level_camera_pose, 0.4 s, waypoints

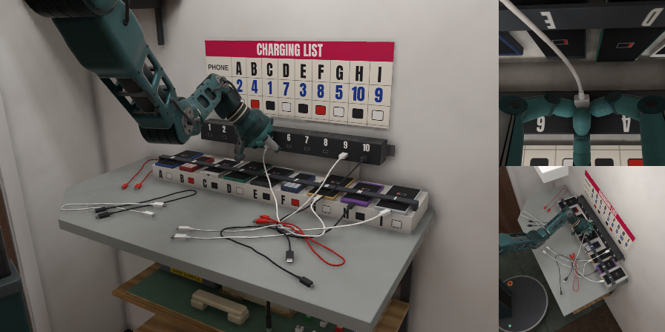R 47 353 1221, 45 59 67, -55 -41 73, 11, tips 0 -16 137, 16 9 136, 5 -3 126. Base. Camera 491, -1 33 95, 100 3 0
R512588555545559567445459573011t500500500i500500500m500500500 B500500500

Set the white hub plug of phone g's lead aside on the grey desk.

R513588557545559567445459573000t500514489i479489483m504498497
